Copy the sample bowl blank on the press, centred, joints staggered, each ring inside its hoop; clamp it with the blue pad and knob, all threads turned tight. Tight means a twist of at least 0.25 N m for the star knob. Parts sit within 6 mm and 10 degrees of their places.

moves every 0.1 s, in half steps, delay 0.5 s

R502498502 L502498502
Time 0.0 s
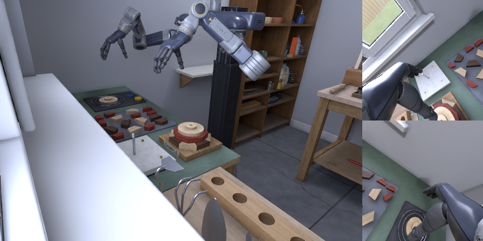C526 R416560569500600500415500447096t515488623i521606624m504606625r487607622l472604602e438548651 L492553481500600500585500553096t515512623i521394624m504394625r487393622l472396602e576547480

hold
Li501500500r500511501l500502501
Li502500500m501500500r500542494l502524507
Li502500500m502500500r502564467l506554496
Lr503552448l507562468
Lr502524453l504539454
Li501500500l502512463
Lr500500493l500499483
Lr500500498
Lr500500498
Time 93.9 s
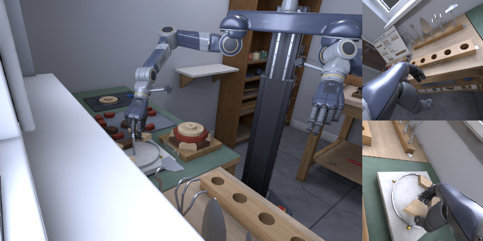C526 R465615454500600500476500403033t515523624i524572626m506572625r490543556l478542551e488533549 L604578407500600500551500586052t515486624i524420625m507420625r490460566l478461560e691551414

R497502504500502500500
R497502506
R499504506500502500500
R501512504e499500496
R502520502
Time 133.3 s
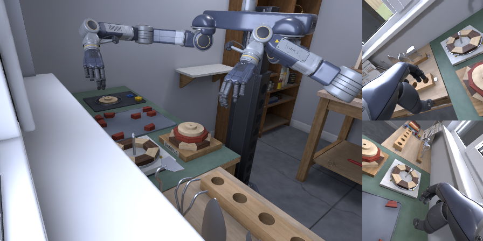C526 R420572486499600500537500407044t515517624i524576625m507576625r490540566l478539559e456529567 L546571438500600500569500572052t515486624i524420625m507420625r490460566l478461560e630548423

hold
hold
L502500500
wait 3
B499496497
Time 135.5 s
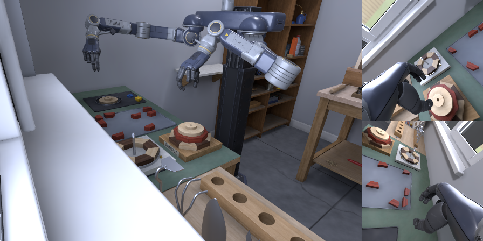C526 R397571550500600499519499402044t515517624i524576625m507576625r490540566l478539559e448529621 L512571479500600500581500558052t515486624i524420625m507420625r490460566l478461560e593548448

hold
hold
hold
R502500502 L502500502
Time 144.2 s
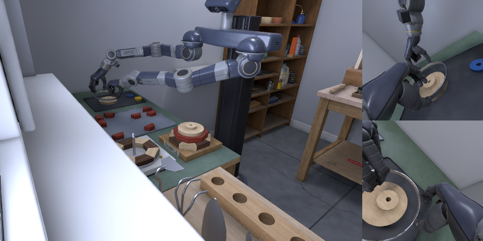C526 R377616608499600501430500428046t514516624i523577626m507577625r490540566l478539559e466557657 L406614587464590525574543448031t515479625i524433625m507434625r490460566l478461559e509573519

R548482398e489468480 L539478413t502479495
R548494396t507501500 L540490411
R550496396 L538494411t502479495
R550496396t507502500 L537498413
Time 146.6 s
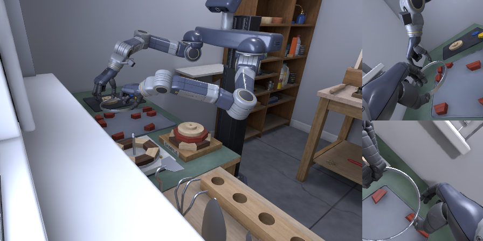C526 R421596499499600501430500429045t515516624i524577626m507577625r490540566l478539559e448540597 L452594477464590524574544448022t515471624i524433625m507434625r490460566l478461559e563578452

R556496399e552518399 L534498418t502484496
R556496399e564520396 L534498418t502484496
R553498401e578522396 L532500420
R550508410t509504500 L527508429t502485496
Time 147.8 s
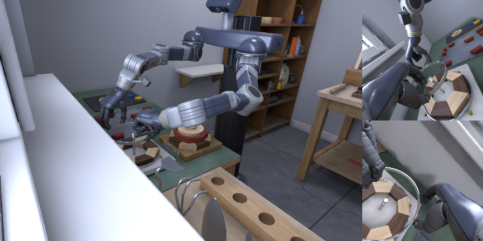C526 R442606449499600502430501428045t515517625i524577625m507577625r490540566l478539559e478553545 L473604426464590525574544449023t515472624i524433625m507434625r490460566l478461559e563574451

hold
Lt502486496
R516498498 L492498513
R516500500 L494500515
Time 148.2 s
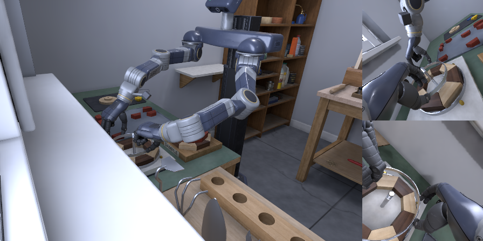C526 R442613449499600501430500428045t515517625i524577625m507577625r490540566l478539559e479557544 L473611426464590524574544449024t515473624i524433625m507434625r490460566l478461559e562577452

R516502500t510503500 L493502517
R516502502 L493502517
R516504500 L494504515
R516508498i500496500 L494510513
R517514496t509504500 L494514513
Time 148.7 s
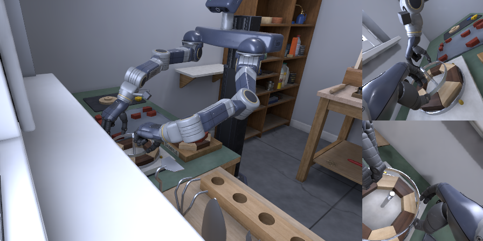C526 R442614449499600501430500428045t515517624i524577625m507577625r490540566l478539559e478557545 L473612426464590524574543449024t515473624i524433625m507434625r490460566l478461559e562578452

R517514496 L494514513
R517510496 L496510514
L496506514t503485497
R514500498i500496499 L496502512e490492499
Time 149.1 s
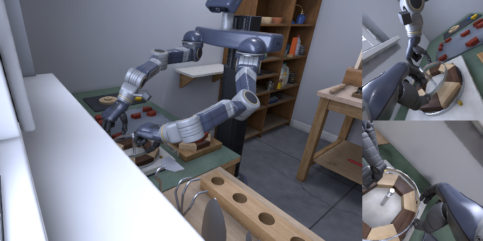C526 R442615450499600501430500428045t515516624i524577625m507577625r490540566l478539559e477558546 L473613427464590524574543449025t515473624i524433625m507434625r490460566l478461559e562579453

R506498503 L501500506
R499498508t509501500i501499499m500503500 L508496501t503487497i500497500m500496500
R496496512i501501500 L510496501t502491497
R496494512t506499499i500503500 L510496500t501495498
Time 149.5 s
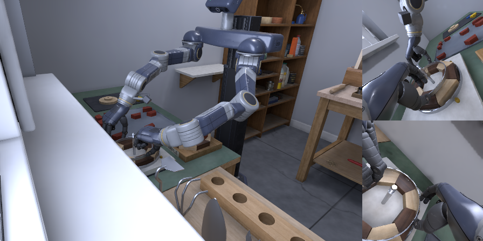C526 R442618450499600501431500428045t515516625i524577626m507577625r490540566l478539559e477559546 L473616427464590524574543449025t515473624i524433625m507434625r490460566l478461559e562580453

R492494511t503499499i499504500 L512496498t501499499
R492494511t500498500 L510496498t500502500
R495496509t495498500i500502500 L508496499t499509502
Rt493498501 L504498503t498510502
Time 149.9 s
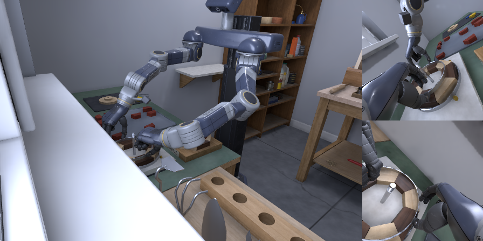C526 R441619451499600501431500428044t519517625i524575625m507578625r490540566l478539559e475559547 L474616427464590524574544448020t516467623i524432625m507432625r490460566l478461559e563579452

Lt498509502
Rt496499500 Lt499505501
hold
hold
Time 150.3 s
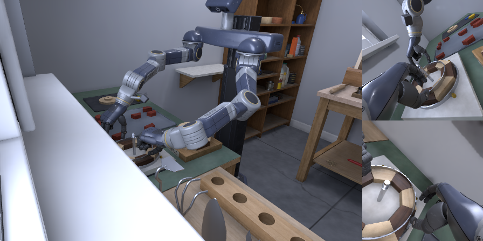C526 R439618452500600500431500428049t522516624i523579625m507580625r490540566l478539559e473559549 L476616426464590525573544448020t517465622i524431625m507430625r490460566l478461559e564579452

R499498506 L499498506
R499498508 L499498508
R501498508
hold
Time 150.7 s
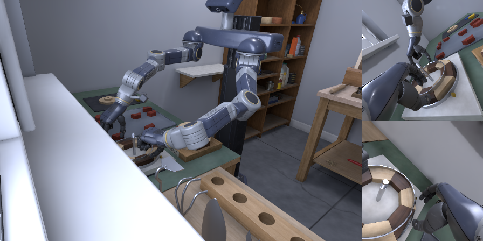C526 R439618452500600501431500428050t515514624i524579625m507580625r490540566l478539559e473559549 L476616426464590525574544448030t515475624i524431625m507430625r490460566l478461559e564579452

hold
hold
hold
Le489504504
hold
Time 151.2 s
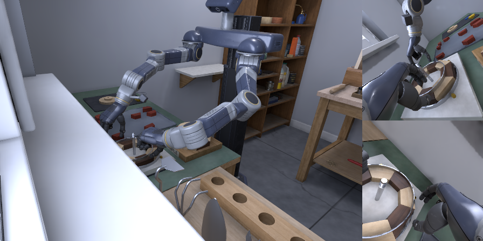C526 R439618453500600501431500428051t515514624i524579625m507580625r490540566l478539559e473559549 L476616426464590525574544448030t515476624i524431625m507430625r490460566l478461559e564579452

R501490504 L501488506e487506504
R501474504 L501468504e492496499
R499454510e495472503 L503444507e496494497
R491434519 L508418511e516480488
R486422528 L515416520498494498500e541482484
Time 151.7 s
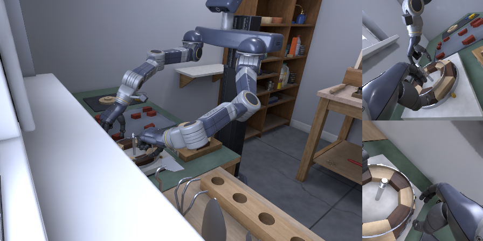C526 R439618453500600501431500428051t515514624i524579625m507580625r490540566l478539559e473559549 L476616426464590525574544448030t515476624i524431625m507430625r490460566l478461559e563580453

R483426534 L522438530497482493500
R483436534 L525460538495474491500
R486452524 L529470547496468489500
R491466517 L534472554496462489500
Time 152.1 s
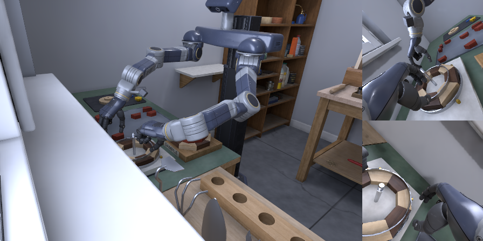C526 R438609454499600500431500428051t515514624i524579625m507580625r490540566l478539559e470553551 L476605427464590525574544448030t515476624i524431625m507430625r490460566l478461559e565579452

R494478513 L541474563496458487500
R497488508498500500500 L548470574496454483500e581482502
L552468583499450482500
R501500504 L554466583499448480500
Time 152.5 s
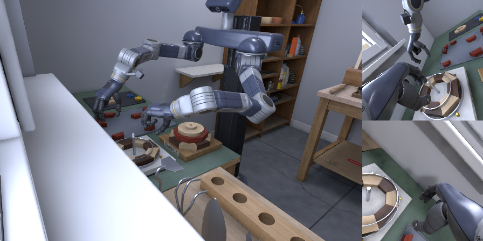C526 R434595460499600500431500428051t515514624i524579625m507580625r490540566l478539559e465546557 L481595434466593515585537461030t515476624i524431625m507430625r490460566l478461559e581582451

L553466581501446480500
L551468580505446481500
L551468578507448481500e488418484
L551468576509448481500e470406485
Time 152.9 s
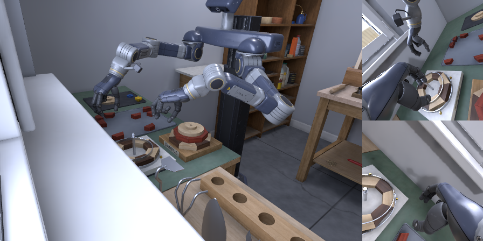C526 R433592461500600500431500428051t515514624i524579625m507580625r490540566l478539559e464545559 L492589448475597502596525493030t515476624i524431625m507430625r490460566l478461559e599579452

L546472570509452483500e467404489
L536478554508464487500e468420497
L523484536505476491500e476446498
L509492520
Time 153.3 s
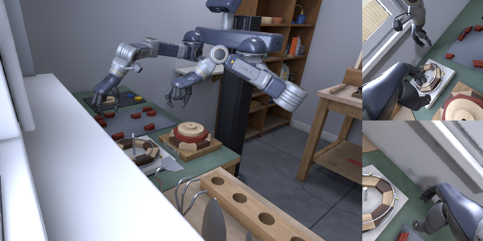C526 R433593461500600500431500428051t515514624i524579625m507580625r490540566l478539559e464545559 L504582464489599496594511532030t515476624i524431625m507430625r490460566l478461559e602563449

hold
hold
hold
hold
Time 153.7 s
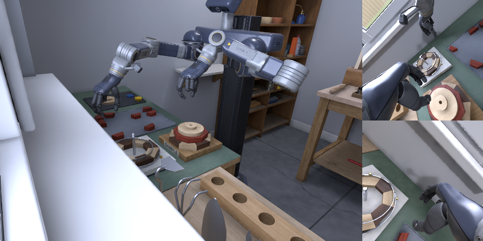C526 R433593461500600500431500428051t515514624i524579625m507580625r490540566l478539559e464544559 L512578476499600499582501557030t515476624i524431625m507430625r490460566l478461559e597547448

R521500493497486504500t500503500i500499500m500499500
R543506482493472505500t501512499i499495500m499494499r500500499l500501499
R561512473489458506500t500505500i500498501m500498500r500501500l501500500e488514514
R572514466485448508500t501514498i499493500m500492499r500500498l501500498e488518514
R578516463483446508500t500495500i500501500m500501500r500500501l500500501
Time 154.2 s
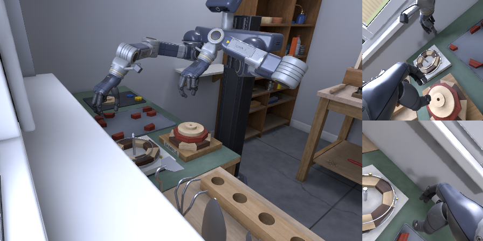C526 R433593461500600500431500428051t515514624i524579625m507580625r490540566l478539559e464544559 L512577476500600500581500558030t515476624i524431625m507430625r490460566l478461559e596546448

R578514463481446507500l500500501
R578514463481444503500
R576516463482444501500
R574516465482446501500
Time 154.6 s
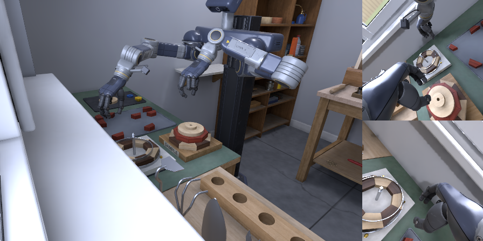C526 R443595455496600493451492413040t515521624i523576626m506576625r490541565l479539559e462547561 L512577476500600500581500558030t515476624i524431625m507430625r490460566l478461559e596546448

R568516468482448499500
R555522472484458498500
R541532480488470498500
R524538491494484499500e523524481
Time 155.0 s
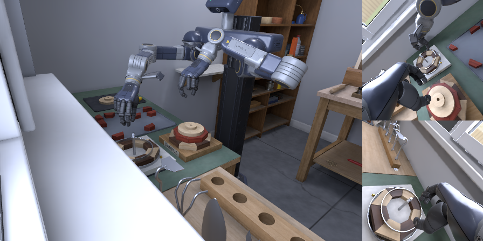C526 R460598446498598479491479403044t515517624i523577625m506577625r490540566l479539560e462557560 L512577476500600500581500558030t515476624i524431625m507430625r490460566l478461559e596546448

R508540499
R501524504
hold
L502498502
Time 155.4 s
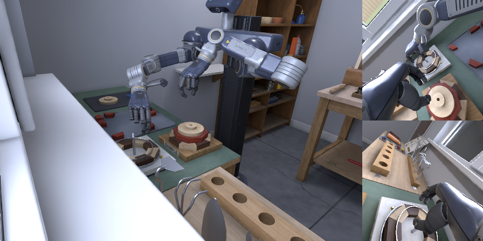C526 R474603438508594468523467408045t515517624i523577625m506577625r490540566l479539560e469569555 L512577476500600500581500558030t515476624i524431625m507430625r490460566l478461559e596546448

hold
hold
hold
R500498502
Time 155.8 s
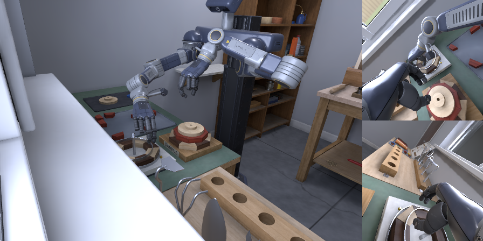C526 R476609437510594467527466410045t515517624i523577625m506577625r490540566l479539560e470571554 L512577476500600500581500558030t515476624i524431625m507430625r490460566l478461559e596546448

hold
hold
hold
R500512502
R500526500
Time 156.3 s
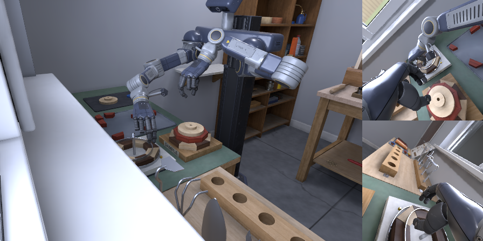C526 R476609437510594467527466410045t515517624i523577625m506577625r490540566l479539560e470571554 L512577476500600500581500558030t515476624i524431625m507430625r490460566l478461559e596546448

R502530500500498500500
R502526502
R503516505
R507504505
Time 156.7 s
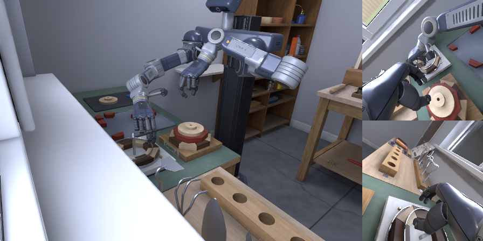C526 R476610437510594467527466410045t515517624i523577625m506577625r490540566l479539560e470572554 L512577476500600500581500558030t515476624i524431625m507430625r490460566l478461559e596546448

R511498508
R511498508
R509498507
R509498507
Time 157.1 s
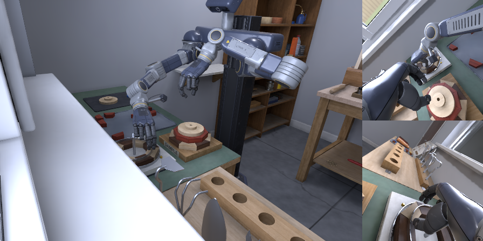C526 R476616437510594467528466410045t515517624i523577625m506577625r490540566l479539560e472575553 L512577476500600500581500558030t515476624i524431625m507430625r490460566l478461559e596546448

Rt500500501
hold
R500498502
R498494502
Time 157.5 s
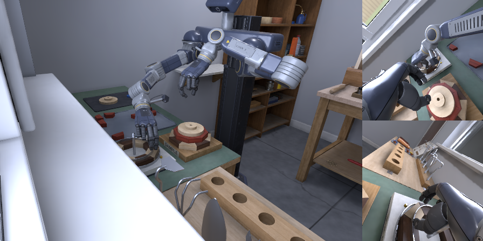C526 R478616438510594467528466410045t515517624i523577625m506577625r490540566l479539560e471575554 L512577476500600500581500558030t515476624i524431625m507430625r490460566l478461559e596546448

R500482502
R502470502
R503464505
R503466505
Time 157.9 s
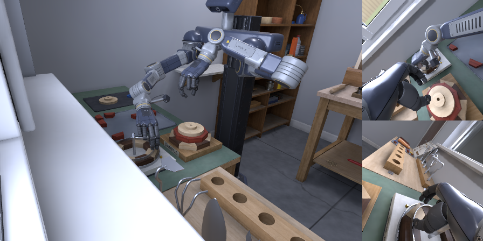C526 R479616438510594467528466410045t515517625i523577625m506577625r490540566l479539560e471575554 L512577476500600500581500558030t515476624i524431625m507430625r490460566l478461559e596546448

R501480504
R499492504
hold
hold
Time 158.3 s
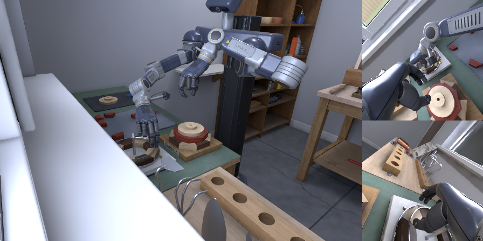C526 R479611438510594467528466410045t515517625i523577625m506577625r490540566l479539560e470573554 L512577476500600500581500558030t515476624i524431625m507430625r490460566l478461559e596546448

R501476504
R497456510500502500500t500504499i500496500m500496500e487472504
R478464527502512502500t500510499m500497500r500500499l500500499
R459486546506522503500t500503499i500497500r499500500l501500500
R444504564508530501500t500509498i500496499m500496499r500500499l500500499
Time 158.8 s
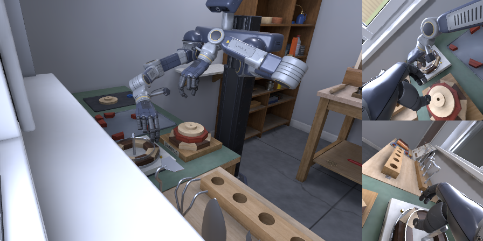C526 R479609438510594467528466410045t515517625i523577625m506577625r490540566l479539560e470572555 L512577476500600500581500558030t515476624i524431625m507430625r490460566l478461559e596546448

R434512573510536500500t500497500i501500500m500499500r500500501l500500501e451472568
R430516578510538500500e456462564
R430516578510538500500i500501501
R428516578512538498500
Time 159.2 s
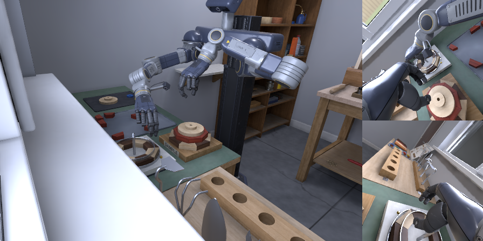C526 R475603441507595468523467408036t515522624i523574625m506574625r490540566l479539559e463567560 L512577476500600500581500558030t515476624i524431625m507430625r490460566l478461559e596546448

R428516578512538498500l500500499e478474551
R428516578510538498500e480476550
R428516578511540496500e485488548
R428516578511540496500e489488547
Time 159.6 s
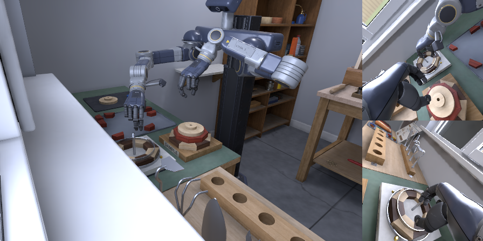C526 R460606457499597474497474404036t515522624i524573625m506573625r490540566l478539560e453560575 L512578476500600500582500558030t515476624i524431625m507430625r490460566l478461559e596546448

R428520578511538496500e490494541
R426516578509538495500e492496537
R426516578509538493500e495496536
R426518578509538493500e496498530
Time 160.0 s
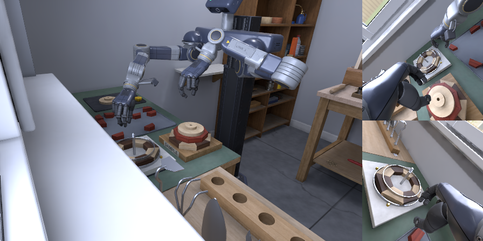C526 R444610474494598483469482407037t515520624i524573626m506573625r490540567l478539559e449555587 L512577476500600500581500558030t515476624i524431625m507430625r490460566l478461559e597546448

R426516576509538493500e498496528
R430516573507536493500e498498524
R440516564505532495500e499502520
R459518544505522497500
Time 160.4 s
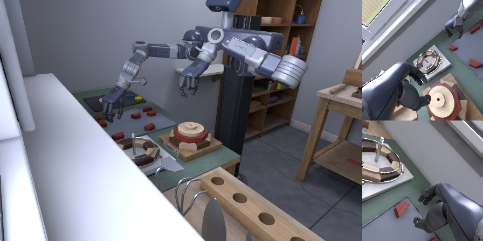C526 R427614491494599492442490419037t515520624i524573626m506573625r490540567l478539559e447554597 L512577476500600500581500558030t515476624i524431625m507430625r490460566l478461559e597546448

R478524525502510498500
R493516509502504500500
hold
R504498501500500500500
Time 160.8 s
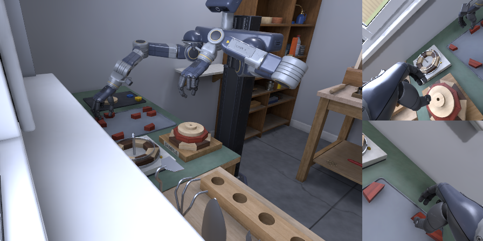C526 R411618507499600498422498438037t515520624i524573626m506573625r490540567l478539559e446553603 L512577476500600500581500558030t515476624i524431625m507430625r490460566l478461559e597546448

hold
R502502502
R502514500
R504524501
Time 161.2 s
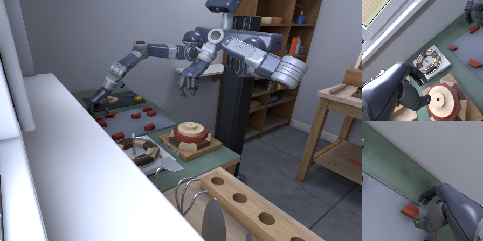C526 R407622512500600500417500444037t515520624i524573626m506573625r490540567l478539559e446555603 L512577476500600500581500558030t515476624i524431625m507430625r490460566l478461559e596546448

R504528503
R504528503t500503500i500494499m500497500
R504518503t500511500i500487499m500489500
Ri500487500
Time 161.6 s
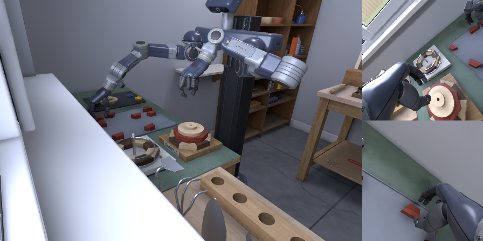C526 R407623512500600500417500444037t515520624i524573626m506573625r490540567l478539559e446556603 L512577476500600500581500558030t515476624i524431625m507430625r490460566l478461559e596546448

R502500502t500510500i500496500m500490500
Rt501507498i499498499m500499499r500500499
Rt503524491i498490495m499492495r500500497l501501498
Rt505538482i497481492m499484491
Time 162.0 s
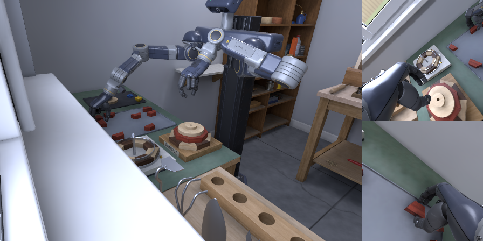C526 R408629512500600500417500444030t515524624i524567625m506569625r490540567l478539559e446559603 L512577476500600500581500558030t515476624i524431625m507430625r490460566l478461559e596546448

Rt505540481i497479492m499481491r500500497l501501497
Rt505540481i497477491m499480491r500500497
R502498500r500500497l500500498
Rr500500497l500500498
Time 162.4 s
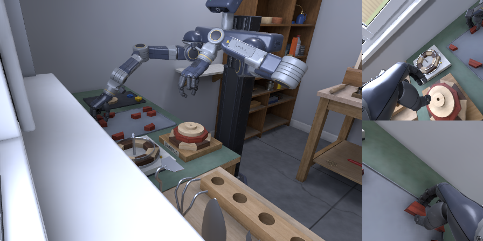C526 R408629512500600500417500444023t515527624i524565625m506566625r490540566l478539559e446559603 L512577476500600500581500558030t515476624i524431625m507430625r490460566l478461559e596546448

R502500500r500500497l500500498
hold
Rm501481491r500501497l500501498
hold
